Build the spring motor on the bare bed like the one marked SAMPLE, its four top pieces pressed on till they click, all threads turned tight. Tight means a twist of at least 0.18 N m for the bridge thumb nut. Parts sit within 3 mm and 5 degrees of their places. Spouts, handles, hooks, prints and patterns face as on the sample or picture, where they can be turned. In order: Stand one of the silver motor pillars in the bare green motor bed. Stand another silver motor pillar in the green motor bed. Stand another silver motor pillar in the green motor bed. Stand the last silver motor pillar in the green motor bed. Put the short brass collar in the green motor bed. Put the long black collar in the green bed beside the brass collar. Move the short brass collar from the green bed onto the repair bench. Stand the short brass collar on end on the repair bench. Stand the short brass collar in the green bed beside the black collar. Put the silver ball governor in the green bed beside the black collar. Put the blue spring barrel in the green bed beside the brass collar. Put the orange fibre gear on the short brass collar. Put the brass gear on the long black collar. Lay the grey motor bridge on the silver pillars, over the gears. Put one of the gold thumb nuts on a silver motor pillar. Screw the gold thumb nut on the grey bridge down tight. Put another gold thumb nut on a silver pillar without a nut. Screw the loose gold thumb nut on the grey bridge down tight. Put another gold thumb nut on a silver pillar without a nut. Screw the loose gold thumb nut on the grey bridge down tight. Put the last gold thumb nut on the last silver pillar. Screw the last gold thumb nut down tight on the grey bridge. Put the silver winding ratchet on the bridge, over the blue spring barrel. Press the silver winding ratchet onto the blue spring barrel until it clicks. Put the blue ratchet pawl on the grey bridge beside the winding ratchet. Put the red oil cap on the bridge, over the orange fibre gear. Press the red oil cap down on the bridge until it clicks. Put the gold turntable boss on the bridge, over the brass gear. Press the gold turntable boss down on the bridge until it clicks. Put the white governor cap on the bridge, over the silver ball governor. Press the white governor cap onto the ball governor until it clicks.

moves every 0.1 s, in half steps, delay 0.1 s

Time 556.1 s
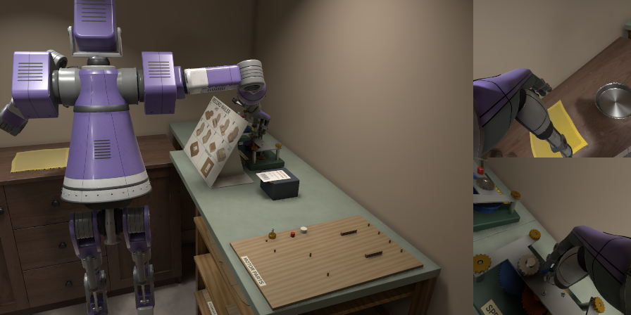C523 R533649676499600503574499567004t514535624i524553625m506554625r490543556e515565592 L320617668500600499525499403096t515512623i521394624m504394625r487393622e296617596

Rt503513496i498493498
hold
hold
hold
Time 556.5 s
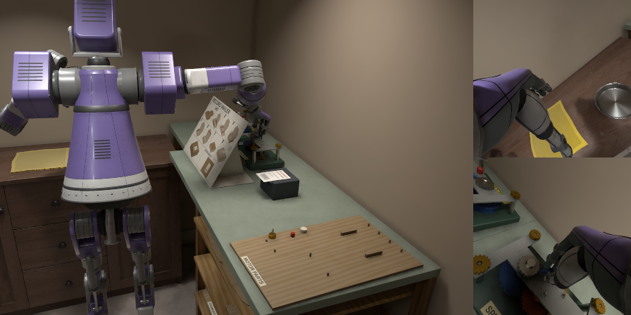C523 R534649676499600503574499567004t514535624i524554626m506554625r490543556e515565592 L320617668500600499525499403096t515512623i521394624m504394625r487393622e296617596

R500502500
hold
R500506500
R500510500
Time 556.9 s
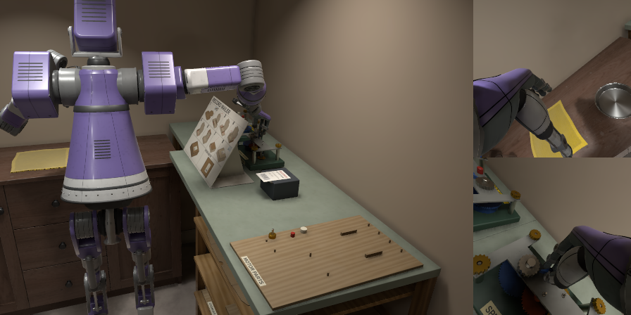C523 R534649676499600503574499567004t515535624i524554626m506554625r490543556e515565592 L320617668500600499525499403096t515512623i521394624m504394625r487393622e296617596

R500512500
R500512500
R500510500
hold
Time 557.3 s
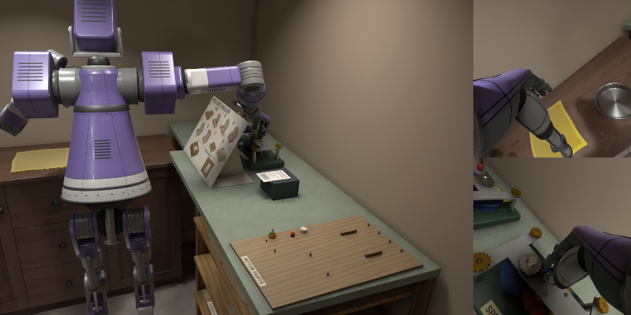C523 R534652676499600503574499567004t515535624i524554626m506554625r490543556e515566593 L320617668500600499525499403096t515512623i521394624m504394625r487393622e296617596

R500500500
hold
hold
hold
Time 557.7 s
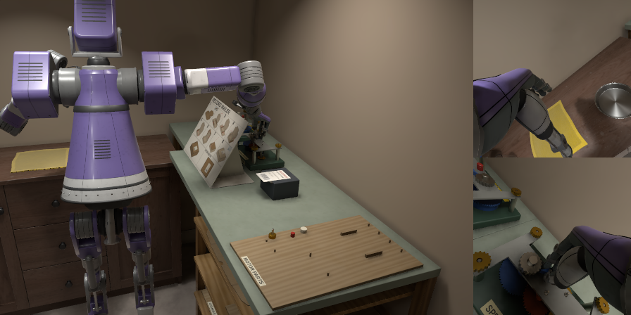C523 R534651676499600503574499567004t515535624i524554626m506554625r490543556e515566593 L320617668500600499525499403096t515512623i521394624m504394625r487393622e296617596

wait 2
R500500500500512500500t501511497
R500500500500526500500
R500500500500532500500t501510497i499493497
R500500500500532500500t502509497i499494497m500496498
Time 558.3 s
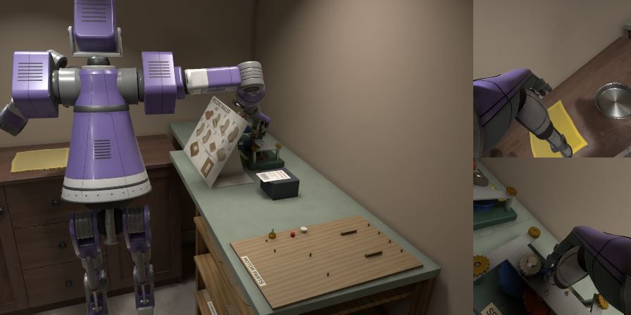C523 R534651676499600503580499561004t514535625i524554626m506554625r490543556e515567594 L320617668500600499525499403096t515512623i521394624m504394625r487393622e296617596

R500500500500532500500
R500500500500530500500
R498500501500520500500i498494498
hold
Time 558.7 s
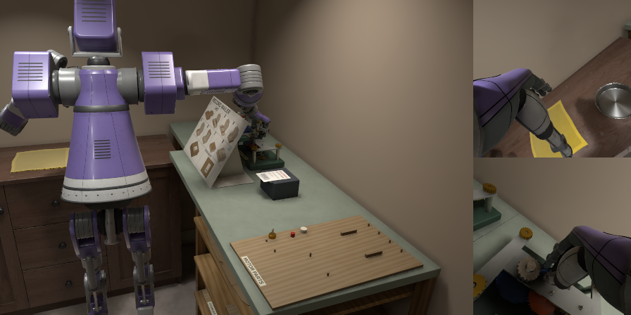C523 R534651676499600503590499544004t515535624i524554625m506554625r490543556e515570596 L320617668500600499525499403096t515512623i521394624m504394625r487393622e296617596

hold
R500500500t501507498i499495498m500497498
Rt500502499i500498499m500499499
Rt500499500i500501500m500501500
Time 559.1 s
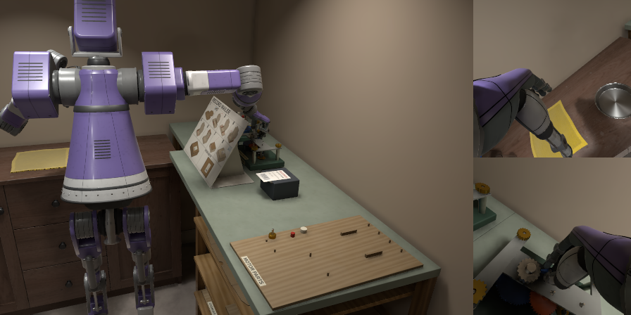C523 R534651676499600503592499538004t515535624i524554626m506554625r490543556e515570597 L321617668500600499525499403096t515512623i521394624m504394625r487393622e296617596

Rt500499500i500502500m500501500
Rt500498500i500502500m500502500
Rt500498500i500502500m500503500
Rt500495500i500507500m500507500r500499502
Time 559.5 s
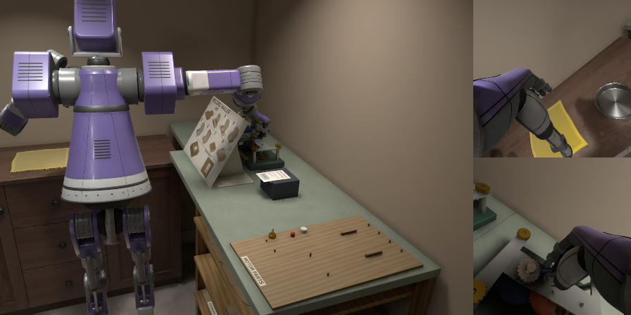C523 R534651676499600503592499538007t514533624i524556626m506556625r490543556e515570597 L320617668500600499525499403096t515512623i521394624m504394625r487393622e296617596

Rt500497500m500507500r500499505
Rt501500500m500504500r500499505
Rr500499505
R500496500r500499505
